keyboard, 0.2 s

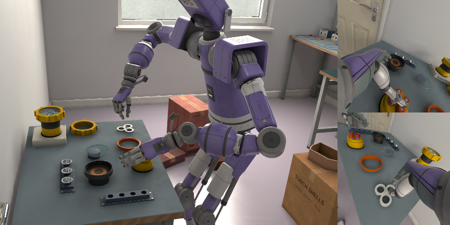R -168 722 1584, 16 98 -13, -63 0 -78, 6, tips 15 31 124, 16 61 125, 6 44 74, -10 40 66. L -88 696 1200, -64 58 50, 62 0 79, 96, tips 15 25 115, 21 -118 116, 4 -119 117, -12 -118 115. Base. Camera 794, 2 40 92, 100 -6 0

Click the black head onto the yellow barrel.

L> a25 f5 s19 q7 l1 thumb 0 -4 2 index 0 -1 -1 middle 0 -1 -1
